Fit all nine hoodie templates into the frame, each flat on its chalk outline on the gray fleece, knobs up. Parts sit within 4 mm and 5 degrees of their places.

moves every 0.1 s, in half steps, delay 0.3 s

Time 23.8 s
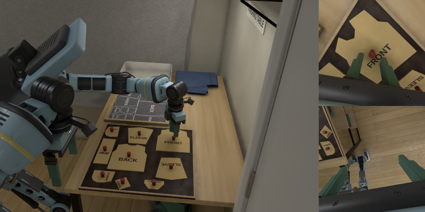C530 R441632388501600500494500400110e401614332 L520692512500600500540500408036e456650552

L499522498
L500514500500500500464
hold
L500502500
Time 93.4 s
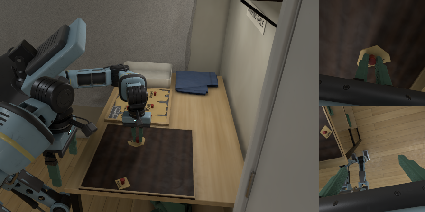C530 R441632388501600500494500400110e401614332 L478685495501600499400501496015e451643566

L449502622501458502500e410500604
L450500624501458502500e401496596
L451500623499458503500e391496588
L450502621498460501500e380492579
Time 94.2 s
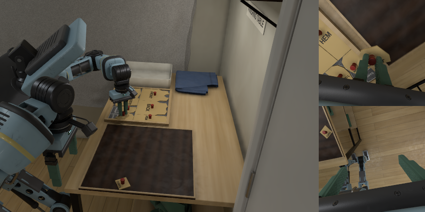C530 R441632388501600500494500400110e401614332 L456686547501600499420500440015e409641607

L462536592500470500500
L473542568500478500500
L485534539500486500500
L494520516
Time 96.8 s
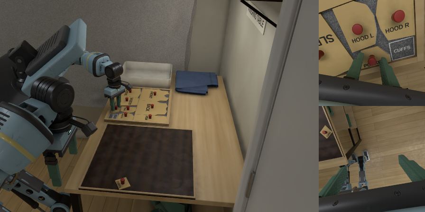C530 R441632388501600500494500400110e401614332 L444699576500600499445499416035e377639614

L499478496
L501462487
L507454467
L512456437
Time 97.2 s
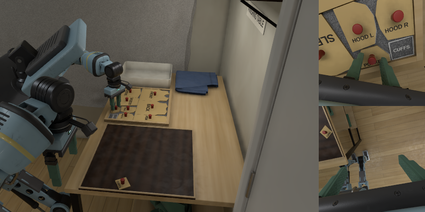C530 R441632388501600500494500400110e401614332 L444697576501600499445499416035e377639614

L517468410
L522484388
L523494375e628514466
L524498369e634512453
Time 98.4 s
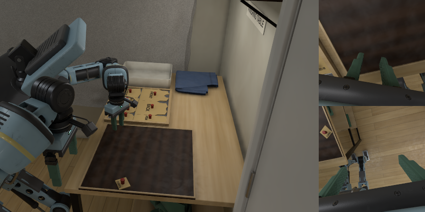C530 R441632388501600500494500400110e401614332 L457687508499600499446499416035e442645582

L524500369e549492377
L524500369
L525500371
L524502372499498498500
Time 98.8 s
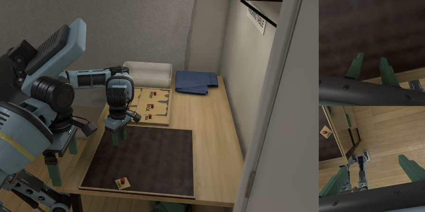C530 R441632388501600500494500400110e401614332 L462687480499600499446499416035e455645555

L521508383
L518518400
L515522428e494504430
L510520460e496502464
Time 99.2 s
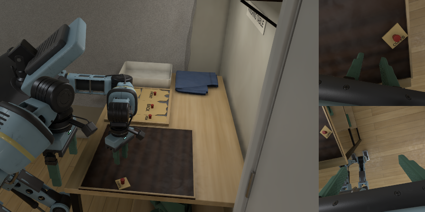C530 R441632388501600500494500400110e401614332 L467688453499600500447499415035e459644528

L506514484
L504506495
hold
hold
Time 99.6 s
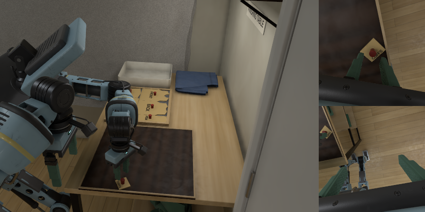C530 R441632388501600500494500400110e401614332 L469692442500600499447499415035e458645518

hold
L500512500
L500524500
L500530500499500503500
L500528500
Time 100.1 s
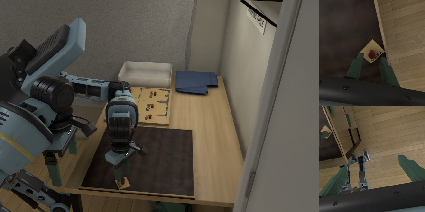C530 R441632388501600500494500400110e401614332 L470692442500600499447499415035e458646518

L500522500500500500500
L500512500499500498465
hold
L500502500500500500500
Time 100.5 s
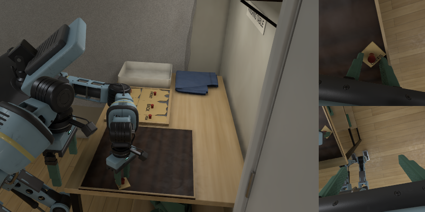C530 R441632388501600500494500400110e401614332 L470698442499600499447498416035e458649518

hold
hold
L500496500
L500490500
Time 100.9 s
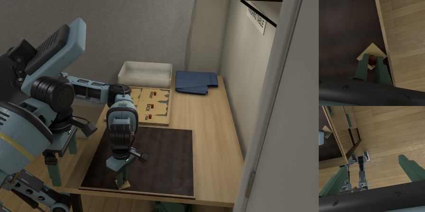C530 R441632388501600500494500400110e401614332 L470699442499600498447498416015e458649518

L499474506
L495460515500502500500
L492450539502506499500
L486452566502508499500e507472562
L481462591500512500500
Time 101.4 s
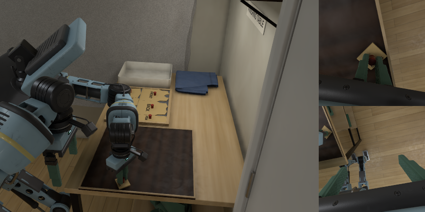C530 R441632388501600500494500400110e401614332 L469695443499600498446498416015e458647520

L477476611501514502500
L475490619501514502500
L475498622501516502500
L475502622501516502500e470502618
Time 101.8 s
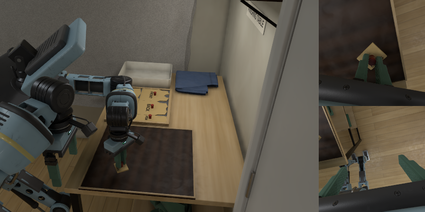C530 R441632388501600500494500400110e401614332 L466686458500600498440499420015e459644537

L472502621501516502500
L472502621501516502500
L474502620501516502500
L475500622501516502500
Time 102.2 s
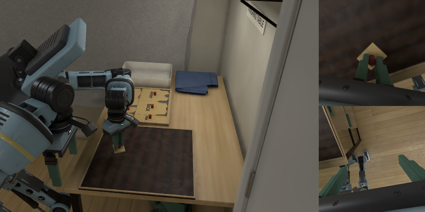C530 R441632388501600500494500400110e401614332 L460685484500600498432499427015e453645563

L473500623503516501500
L474500620503514501500e403488604
L472502619501514502500
L472502619501516502500
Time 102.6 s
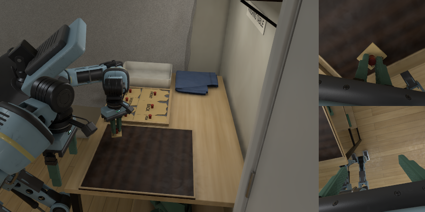C530 R441632388501600500494500400110e401614332 L455685506500600498424499435015e442646581

L474506620501516502500
L473514616500514500500
L476526606500514500500
L482536586500512500500
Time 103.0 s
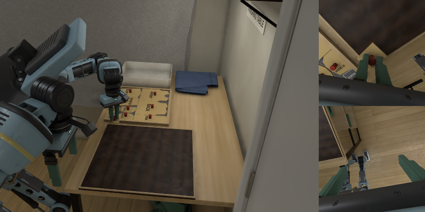C530 R441632388501600500494500400110e401614332 L448686535500600499416499445015e412643606

L487540561500508500500
L491530534
L497518514
hold
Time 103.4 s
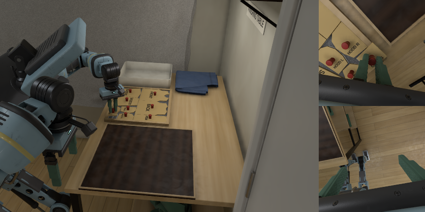C530 R441632388501600500494500400110e401614332 L444692556500600499412499453015e390640613

hold
L500500500
hold
hold
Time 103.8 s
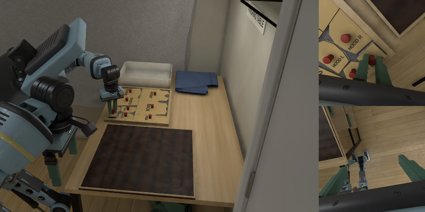C530 R441632388501600500494500400110e401614332 L443695559500600499411500454015e388640613

L502504499500502500500
L502510499
L502514499
L500514500502500499500
L500510500
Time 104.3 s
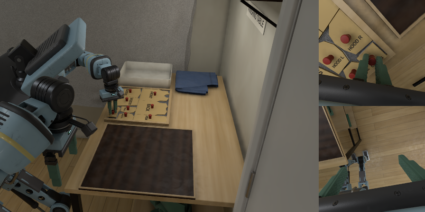C530 R441632388501600500494500400110e401614332 L443696559500600499411500454015e388640613

L499506498
L499504498
L499504498
hold
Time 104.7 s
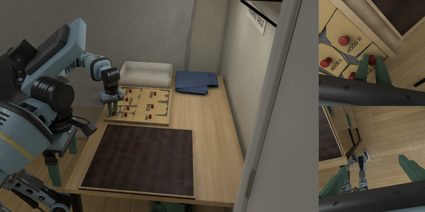C530 R441632388501600500494500400110e401614332 L443698559501600500411500454015e388641613

hold
hold
L500504500500500500520
hold
hold
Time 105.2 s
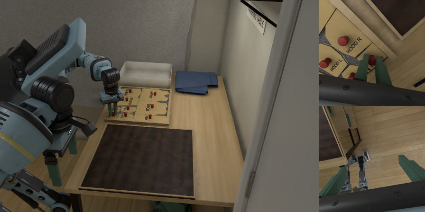C530 R441632388501600500494500400110e401614332 L443699559501600500411501454015e388641613

hold
L500496500
L500492500
L498478501
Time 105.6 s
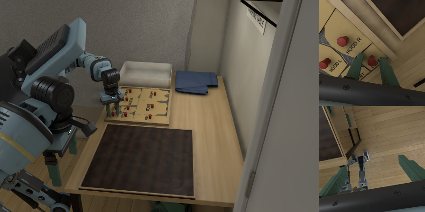C530 R441632388501600500494500400110e401614332 L443699559501600500411500454035e388641613

L498458501
L497438507501500502540
L494424513501500502540
L490416518500500500540
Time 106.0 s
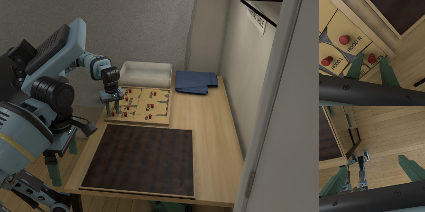C530 R441632388501600500494500400110e401614332 L443694559501600500411501454035e388640613

L489412524500500500540
L489412527501500502538
L489414527
L490422525
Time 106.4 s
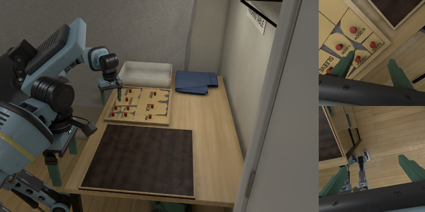C530 R441632388501600500494500400110e401614332 L441677563501600500411501454086e385638613

L491434523
L494452516
L497474509
L499490503
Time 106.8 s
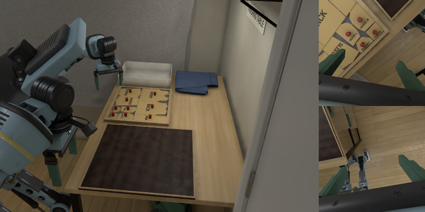C530 R441632388501600500494500400110e401614332 L439660568500600500411500454110e385636613

hold
L500500500
hold
hold
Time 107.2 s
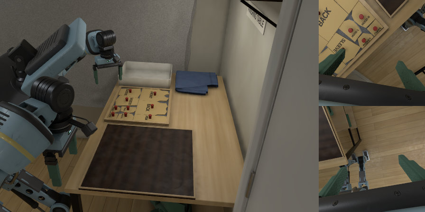C530 R441632388501600500494500400110e401614332 L439656569500600500411500454110e386636613

L500500500
hold
hold
hold
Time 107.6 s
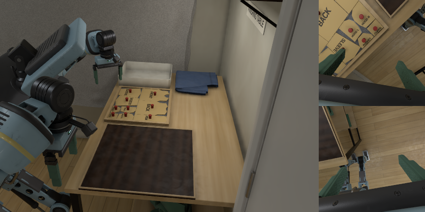C530 R441632388501600500494500400110e401614332 L439656569500600500411500454110e386636613

hold
hold
hold
hold
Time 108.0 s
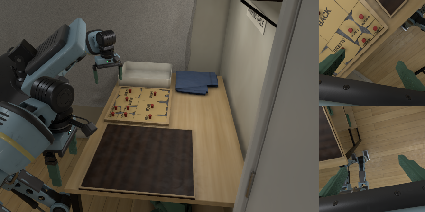C530 R441632388501600500494500400110e401614332 L439656569500600500411500454110e386636613

done
